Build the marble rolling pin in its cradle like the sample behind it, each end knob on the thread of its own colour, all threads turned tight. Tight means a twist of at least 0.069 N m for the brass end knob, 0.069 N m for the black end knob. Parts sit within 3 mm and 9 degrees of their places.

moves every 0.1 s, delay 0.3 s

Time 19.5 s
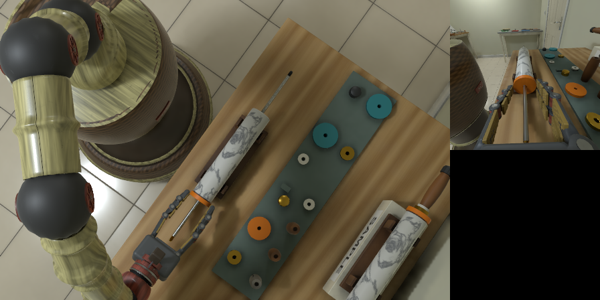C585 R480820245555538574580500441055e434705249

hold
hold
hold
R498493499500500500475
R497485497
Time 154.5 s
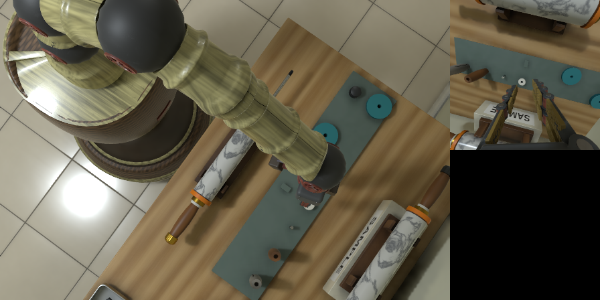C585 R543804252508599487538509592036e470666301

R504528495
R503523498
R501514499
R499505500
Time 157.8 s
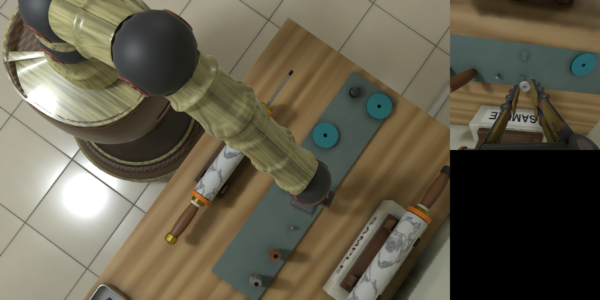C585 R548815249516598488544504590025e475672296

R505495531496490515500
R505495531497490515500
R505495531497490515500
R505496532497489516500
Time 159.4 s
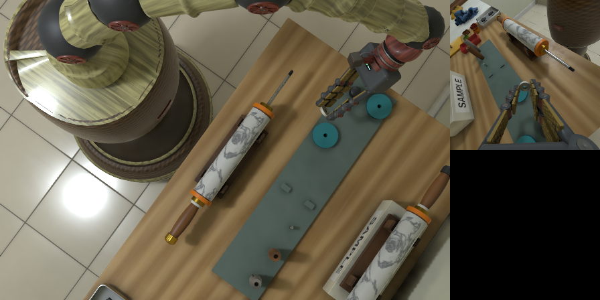C585 R558810302448573456466530589025e510692330

R492504530496490515500
R491505530496490515500
R490505530497490516500
R489505530497490516500
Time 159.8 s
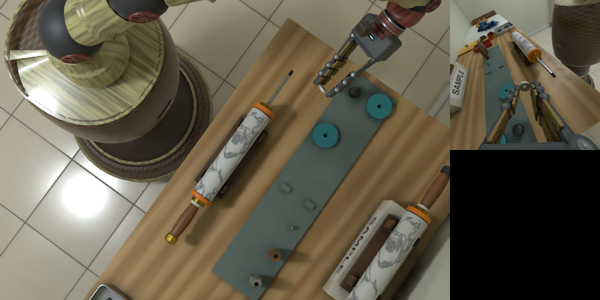C585 R557812315441558444447524581025e516703342

R489506530496489515500
R489506530496489515500
R488506529496490515500
R487505520497492512500
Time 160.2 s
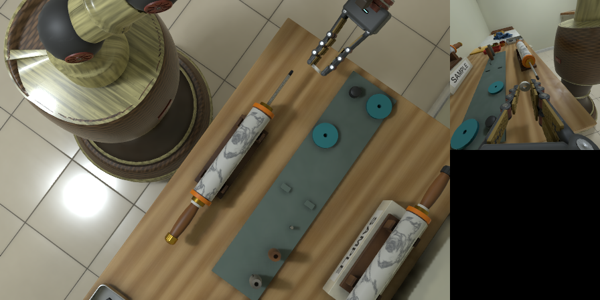C585 R554815329439541432431514571025e520713354

R486504509498494509500
R488503497
R491502491
R495500493
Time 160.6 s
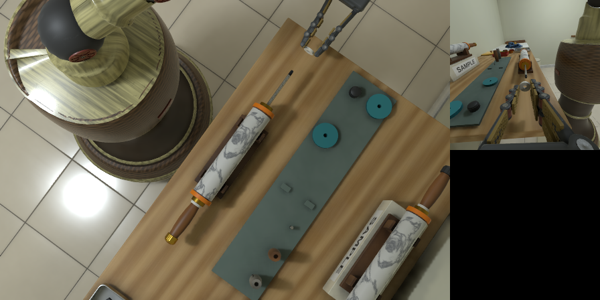C585 R549818339443526422420502560025e520723366

hold
hold
R498498500
hold
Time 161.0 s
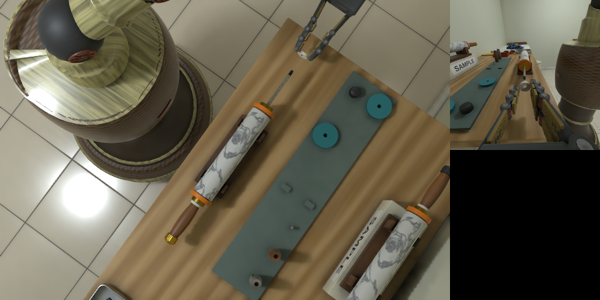C585 R547819337443524422419500559025e520724367

R497498497
R496499495
R493499491
R490498485
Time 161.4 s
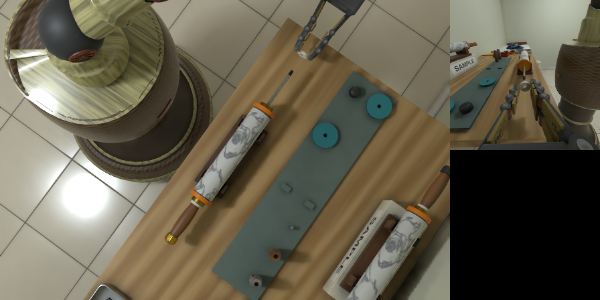C585 R546819337443524421419500559025e519723367

R489498484500500500500
R491498487
R493499492
R495501495
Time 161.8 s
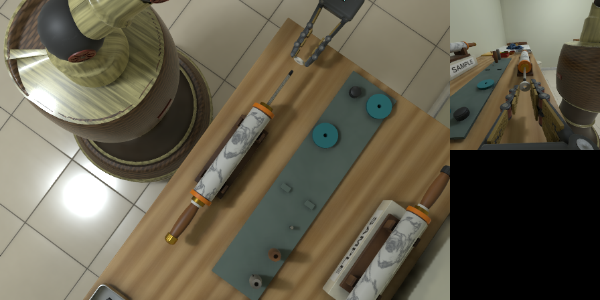C585 R543819332443524421419500559025e519721365

R495501495
R495501494
R494500493
R494499493
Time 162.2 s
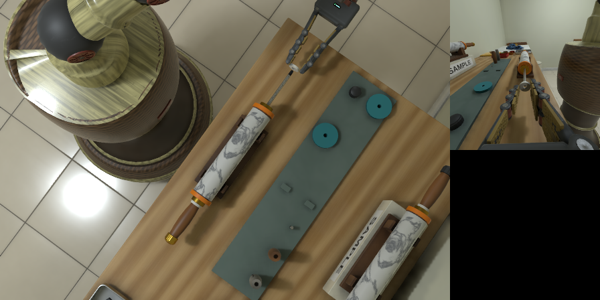C585 R541820329443524421419500559025e519720363

R495498494
hold
hold
hold
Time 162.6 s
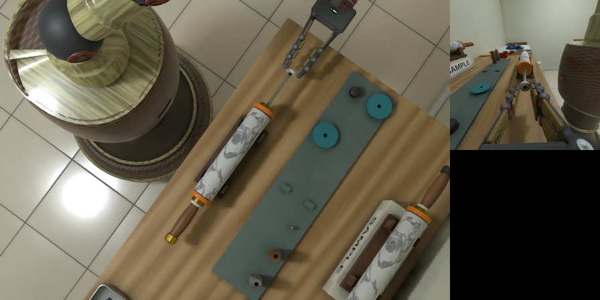C585 R539820326443524421419500559025e519719362

R495498496
R491498490
R486498482
R482498475
R478498471
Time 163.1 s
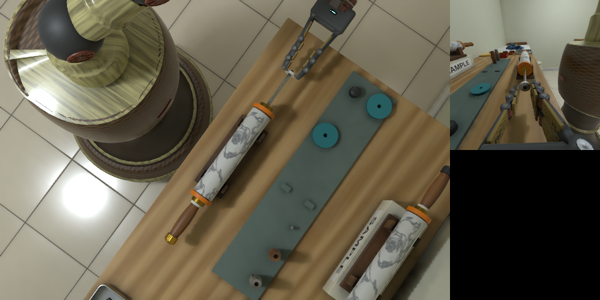C585 R539820326443524421419500559025e518718361

R478498471
R481498475
R485498480
R490499488
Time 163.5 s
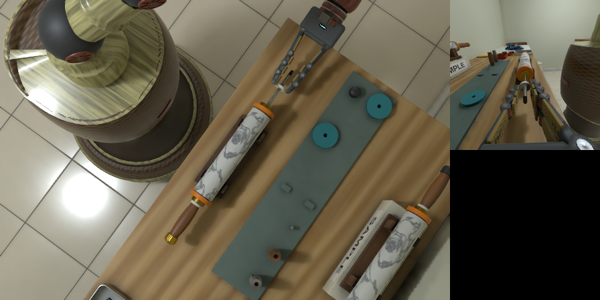C585 R532820316443524421419500559025e517714356

R494499494500500500514
hold
hold
hold
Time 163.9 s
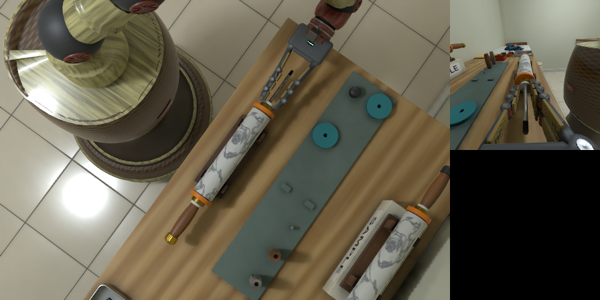C585 R525820307443524421419500559025e516711351

hold
hold
R498498499
hold
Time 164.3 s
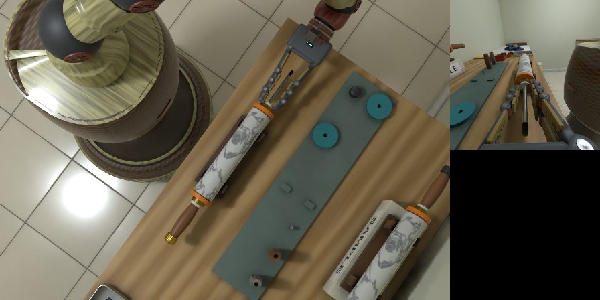C585 R525820307443524421419500559027e516711351

hold
hold
R500492502500500500503
R502485504
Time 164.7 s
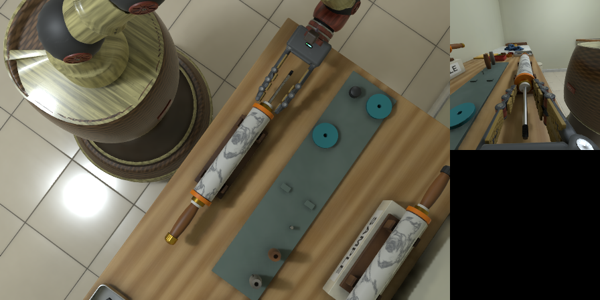C585 R525820307443524421419500559039e516711351

R505474507500500499500
R506468507501501497500
R505469499503502493500
R503476489504503489500
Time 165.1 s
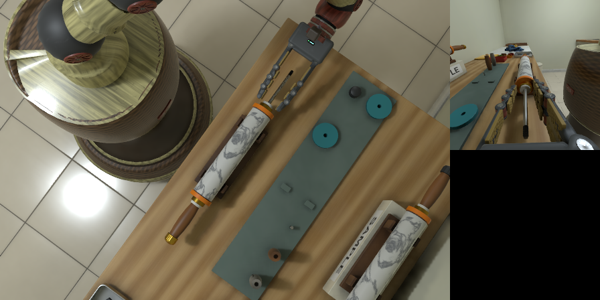C585 R526816308443524421419500559040e515709351

R501482480506505486500
R500485476507505484500
R499487474507505483500
R499488474506505482500
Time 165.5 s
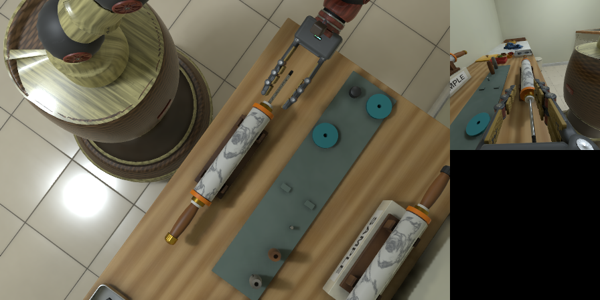C585 R528805306444534424421507561042e509696348

R499488474507505482500
R498488474507505483500
R497489473507505483500e473472477
R497490473507505482500e473475478
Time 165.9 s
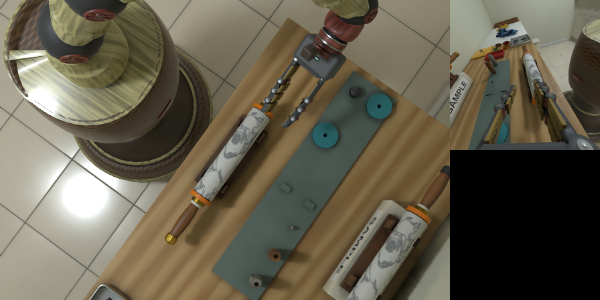C585 R528801295450555433430520568042e498682337

R496490472507505482500
R495492472507505483500
R495491472507505483500
R495491472507505483500
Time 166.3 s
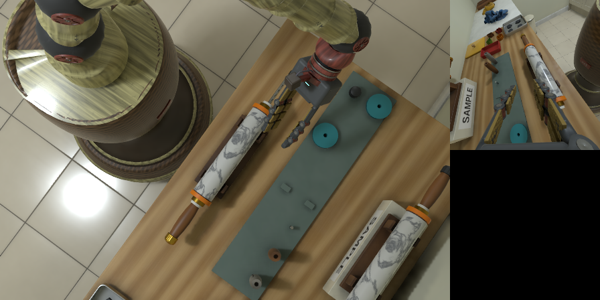C585 R527797284462573443442529576042e485669328

R494490472507505482500
R493491471507505482500
R492491471506505483500
R492492471506505483500
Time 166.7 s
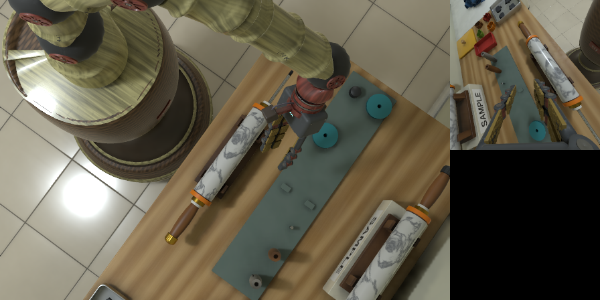C585 R525794272478586454456534583042e470661321

R493492471507505483500
R492492471507505483500
R491493471507505482500
R491494472507505483500
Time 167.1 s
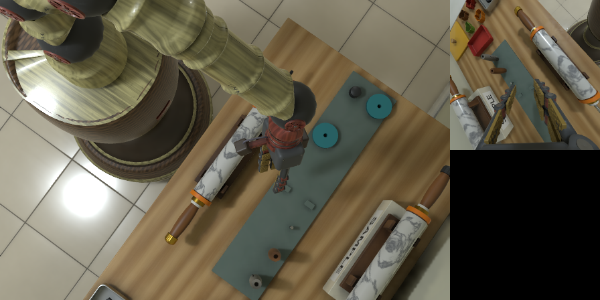C585 R522791259499593463472535589042e455655316

R491496474506505484500
R492498477505505486500
R491500479505504487500
R492501480505504487500
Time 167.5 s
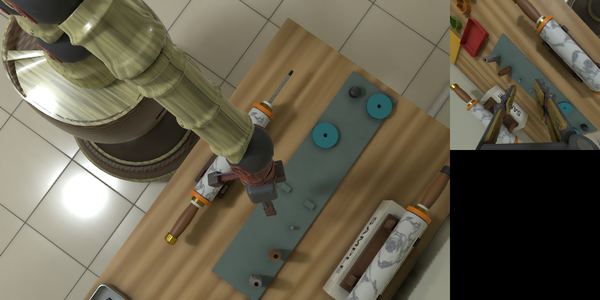C585 R519789247520594473487530594042e446652313

R492502480504504487500
R491505480505504486500
R490508479506504484500
R490511478506505482500
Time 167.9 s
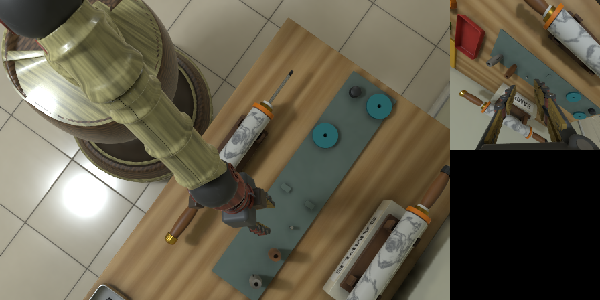C585 R516790238537590478499524597042e442653309

R491513478506505482500
R491515479507505482500
R491516479507505483500
R495518482505505485500
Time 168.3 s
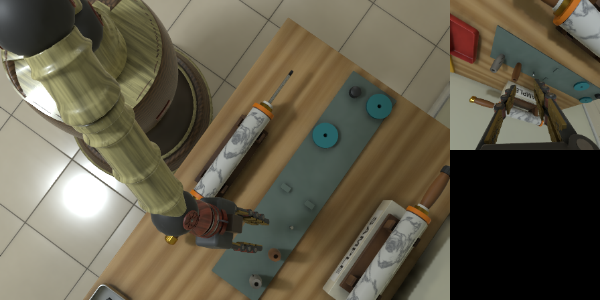C585 R512794229556581482511515598042e437663307

R501520485504504488500
R509523491502502493500
R516524495501501497500
R516520499
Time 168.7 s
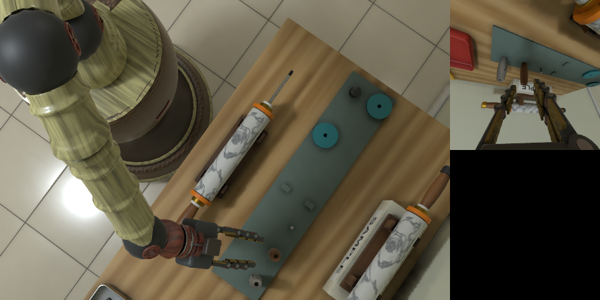C585 R510802220572567484519502598042e435676297

R512514501
R506506502
hold
hold
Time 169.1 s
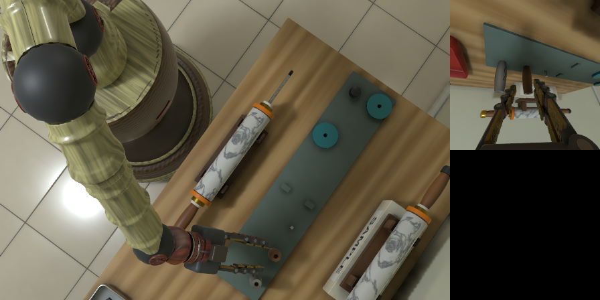C585 R515812217575564484521500598042e439685289

hold
hold
hold
R500498501
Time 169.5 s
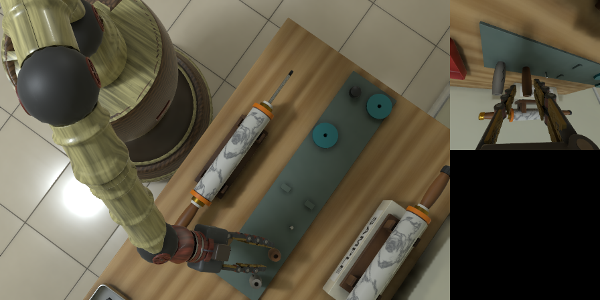C585 R516813217575564484521500598042e440686288

R501498502
hold
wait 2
R502501501
R505505501
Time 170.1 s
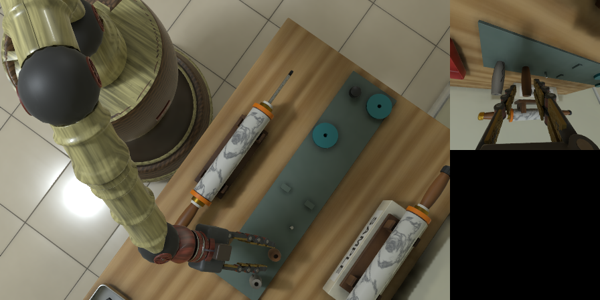C585 R517813217575565484521500598042e440686288

R510511501
R514515500
R514517500
R512514500
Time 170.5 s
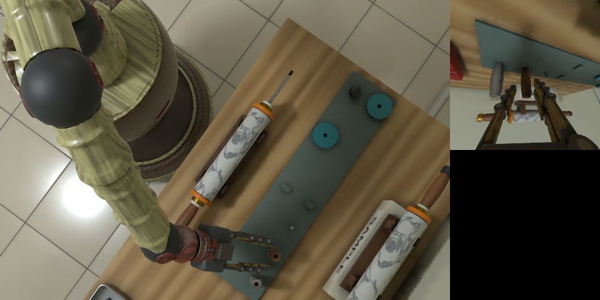C585 R518815217575565484521500598042e441687288

R507507500
R502501501
hold
Re496512508
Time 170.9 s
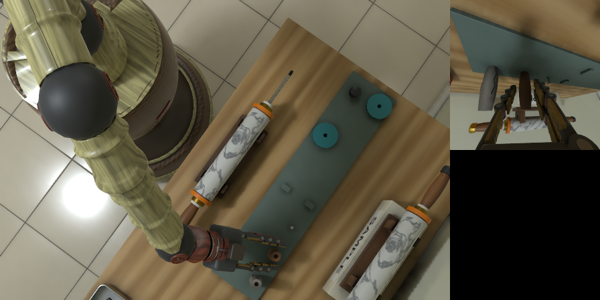C585 R524822217575565484521500598042e445693284

hold
R500499501500500500478
hold
hold
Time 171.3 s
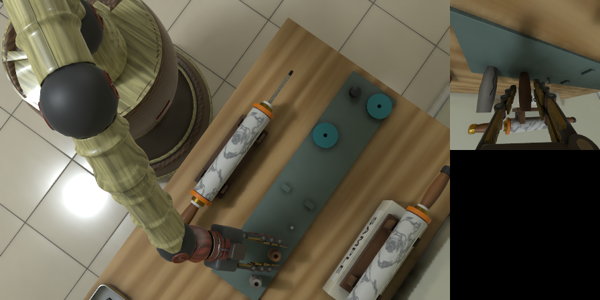C585 R524822217575565484521500598042e445694285

hold
hold
R499498501
hold
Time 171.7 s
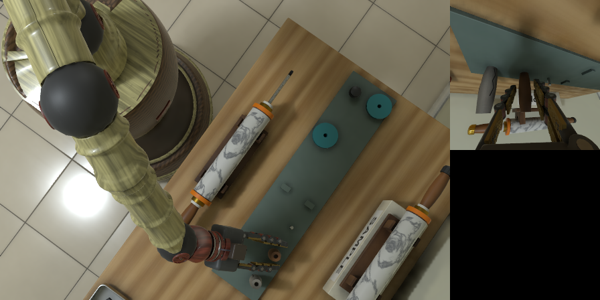C585 R524822217575565484521500598042e445695285

hold
hold
R499498501499500499493
R499498501499500499504
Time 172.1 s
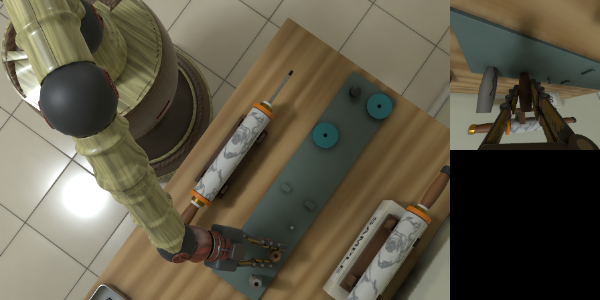C585 R524822217575565484521500598026e444695285

R499498501500500500500
hold
R500499501
hold
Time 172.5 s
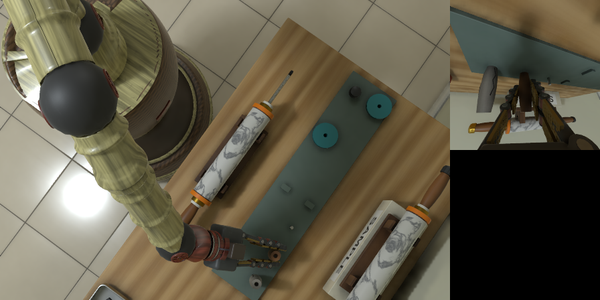C585 R524822217575564484521500598026e444695286

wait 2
R499493501
R499486501
R500475501e495489510
R500468503e495485516
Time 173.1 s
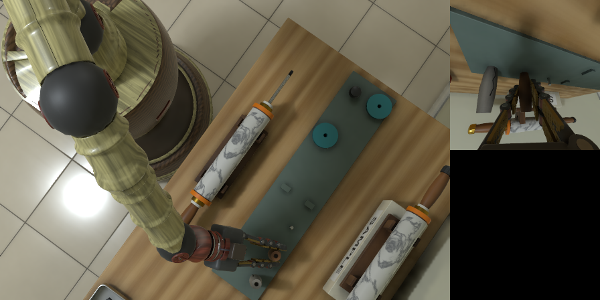C585 R524822217575564484521500598026e444695285

R502467510499498503500
R506471518497496506500
R511480529496494511500
R514486538495492514500
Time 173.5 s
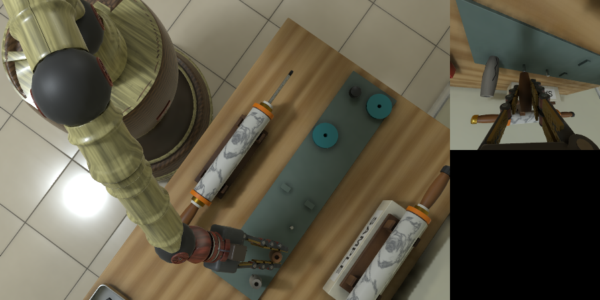C585 R524814217575564484521500598026e442690290

R516490543494491515500
R516492546494490515500
R515493547494490516500
R514493545495490516500
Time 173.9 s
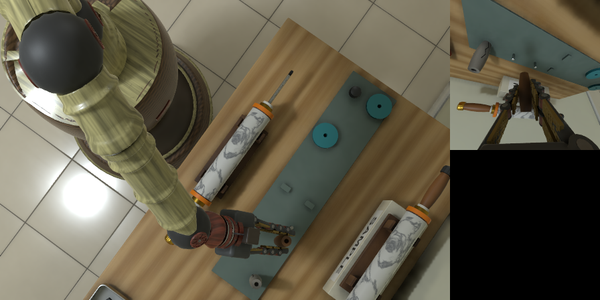C585 R528805228566574486513508599026e443679300

R513494540495491514500
R512496536496493512500
R510497533496493511500
R509496531497493511500
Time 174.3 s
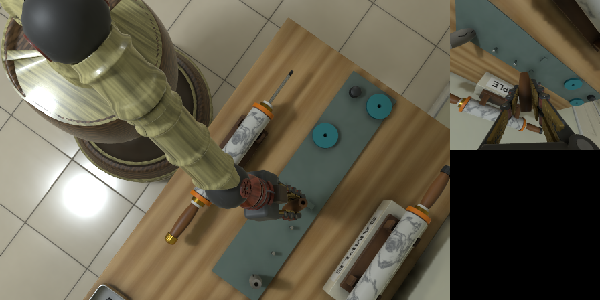C585 R535802247550586486496518598026e449667306

R508496528497494510500
R507496527497495510500
R508496533496494511500
R510496540495492514500
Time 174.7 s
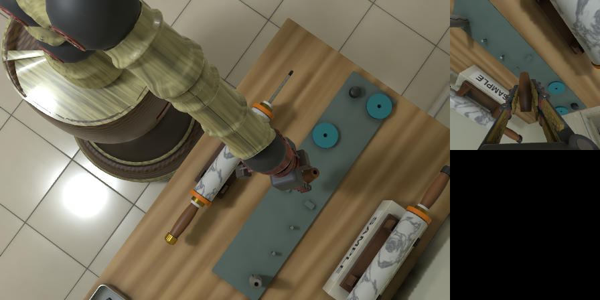C585 R540801261536592485482522596026e459656307

R511497544494491515500
R510500545494491516500
R507503546494490516500
R506505546494490515500
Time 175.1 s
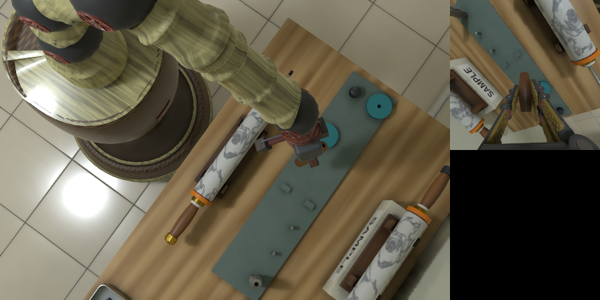C585 R545800275521596482469524592026e465655313

R503507545494491515500
R502509545495491516500
R501512545495491516500
R500514545494491516500
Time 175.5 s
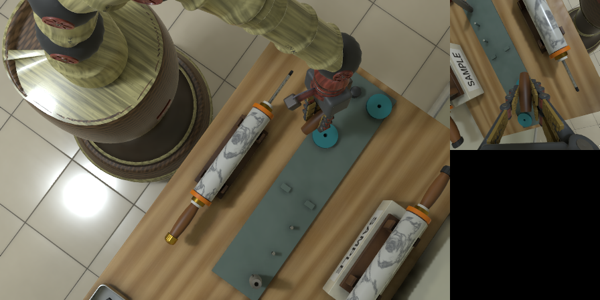C585 R549801295501597474451523584026e476659323

R498516545494491515500
R497516545495491515500
R496516544495491516500
R496516543494491516500
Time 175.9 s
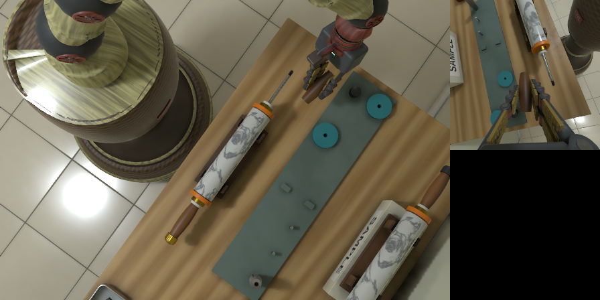C585 R550806314482592464436517575026e490667334

R494515535495492513500
R492512522496494510500
R490507506498497506500
R490504494500499502500
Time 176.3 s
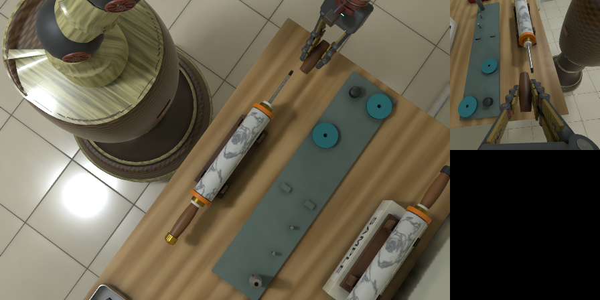C585 R550814333467582453423506564026e502680349

R493501492
R497499496
R499498500
hold
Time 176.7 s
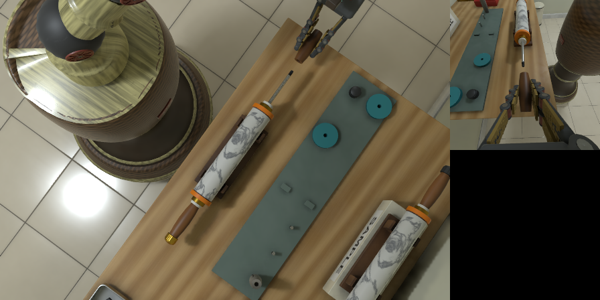C585 R547818338462576448419500559026e506686354

hold
hold
R498498498
R497498497
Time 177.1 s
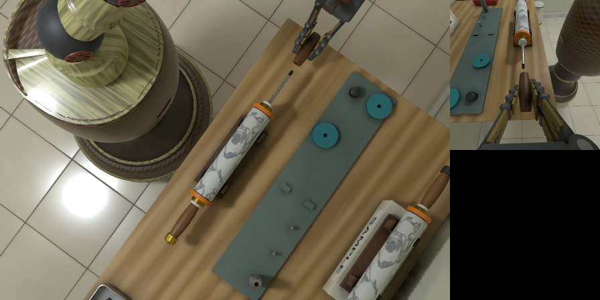C585 R546818337462576448420500559026e506686354

hold
hold
hold
R497498496
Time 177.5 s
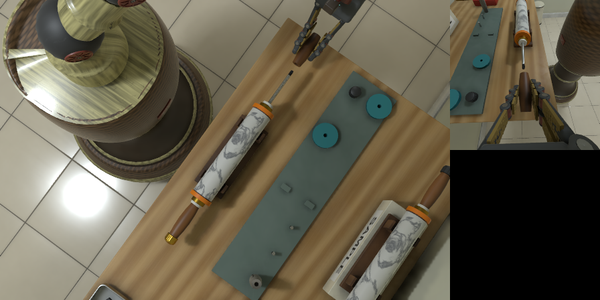C585 R546818337462577448420500559026e505686354

R495498493500501500500
R494499492
R495500493
R495501494
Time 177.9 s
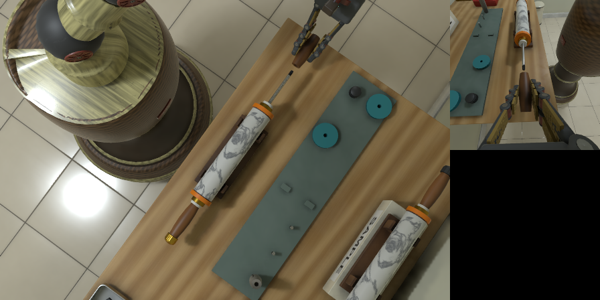C585 R546818335462576448420500559026e505686353

R495501494
R494500494
R494498493
hold
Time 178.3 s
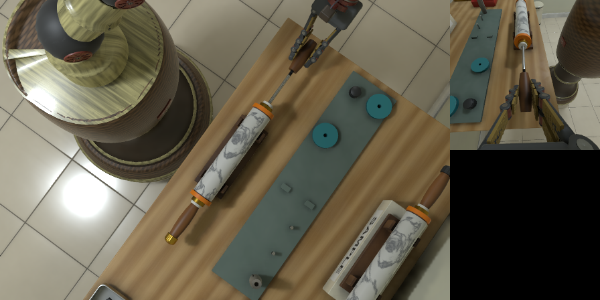C585 R544819333461576449420500560026e505685352

hold
R499498500
hold
R498498499
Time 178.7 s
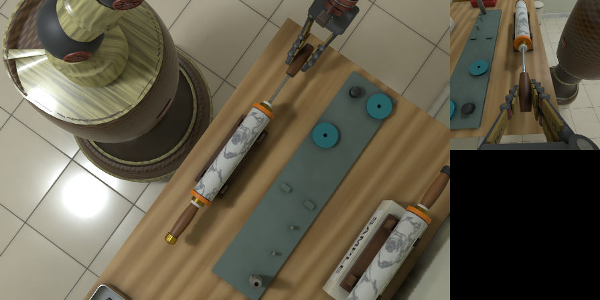C585 R542819331461577449420500560026e504684350

R496498496
R493498491
R487498483
R482498477
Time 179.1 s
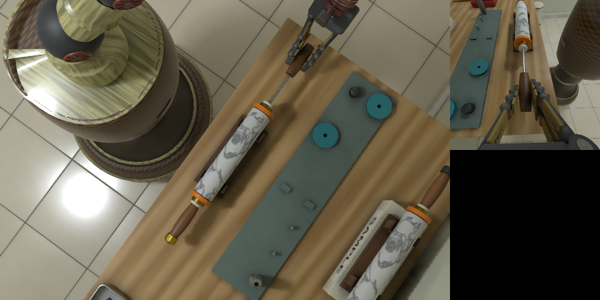C585 R542819330461576448420500560026e504684350

R479498472
R479498472
R481498476
R485499482
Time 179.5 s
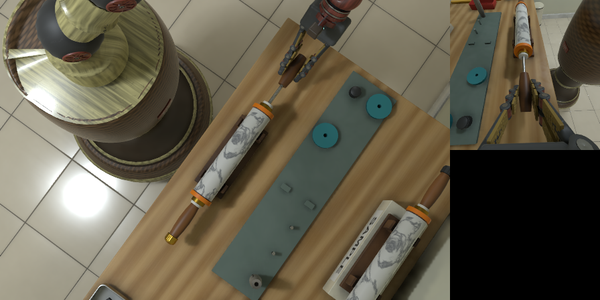C585 R537819323461577449420500560026e503682347

R491498489
R495498494500500500520
hold
hold
